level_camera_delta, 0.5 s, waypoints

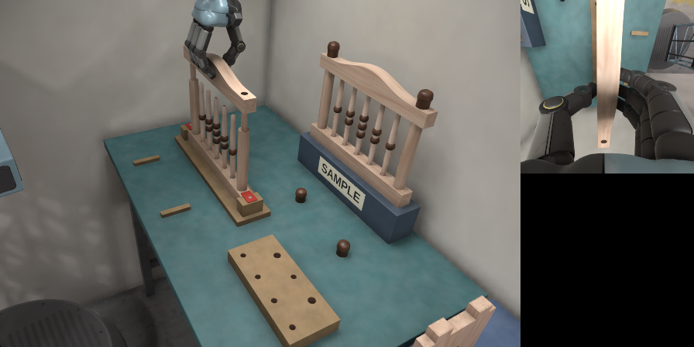R -96 415 1033, -6 100 -4, -88 -7 -48, 25, tips 0 -27 175, 30 22 178, 0 22 178, -30 22 178. Base. Camera 758, 3 59 81, 100 -4 0

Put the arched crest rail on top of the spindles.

R499529501500500499485t500535483i500480492m500481493r500481493 B500500500
